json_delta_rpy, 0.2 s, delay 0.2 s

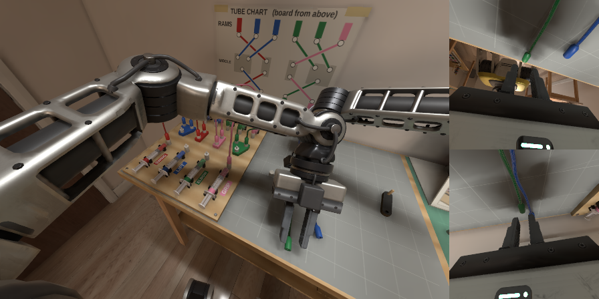R 620 -158 40, 60 -9 -79, 15 99 0, 18. L 261 -86 43, -61 4 -79, -6 -100 0, 26. Base. Head 13 43. Camera 121 18 379, 71 16 -68, 22 -98 0

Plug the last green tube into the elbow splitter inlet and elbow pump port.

{"right": {"position": {"x": -0.3, "y": 0.5, "z": -5.6}, "rotation": {"roll": 0.0, "pitch": 0.1, "yaw": 0.0}, "grip": 0.34}, "left": {"position": {"x": 0.8, "y": 0.0, "z": -8.0}}}
